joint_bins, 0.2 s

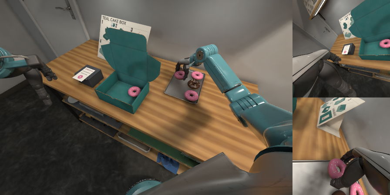R joints 41 41 -11 79 40 -69 3, 602 -441 68, 0 0 -100, 100 -4 0, 64, tips 15 9 124, 21 89 126, 4 87 125. L joints 108 45 -83 121 66 -89 75, 500 158 273, 0 0 -100, -100 0 0, 96, tips 15 12 123, 21 -106 124, 4 -106 125. Torso joints 268. Base. Camera 155 -28 537, 59 -24 -77, -37 -93 0

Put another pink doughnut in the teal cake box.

115 134 132 166 129 110 145 130 128 128 128 128 127 128 128 127 129 128 128 128 128 128 128 128 255 128 128 128 128 128 128 128 128 128 128 128 128 128
